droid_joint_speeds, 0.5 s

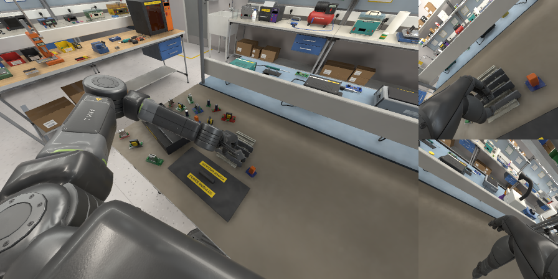R joints 136 84 -106 121 -104 96 -120, 381 -418 1175, 0 0 -100, 88 -48 0, 96, tips 15 -12 123, 21 106 124, 4 106 125, -13 107 122, -28 104 102. L joints 89 42 -110 124 34 -63 85, 428 98 919, 6 -1 -100, -96 28 -6, 11, tips 15 -34 124, 24 -59 125, 6 -60 125, -10 -40 66, -22 -39 59. Torso joints 333. Base. Head 23 49. Camera 70 29 1421, 59 26 -76, 40 -92 -1

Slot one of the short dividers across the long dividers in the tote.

[0.00, 0.00, 0.00, 0.00, 0.00, 0.00, 0.00, 0.00, 0.000, 0.000, 0.000, 0.000, 0.000, 0.000, 0.000, 0.000, 0.000, 0.000, 0.000, 0.000, 0.000, 0.000, 0.000, -0.10, -0.02, -0.02, -0.05, -0.12, 0.03, 0.03, 0.98, 0.000, -0.007, 0.000, 0.000, 0.007, 0.000, 0.000, 0.009, 0.000, 0.000, 0.000, 0.000, 0.000, 0.000, 0.000, 0.000, 0.000, 0.000, 0.000, 0.00, 0.00]
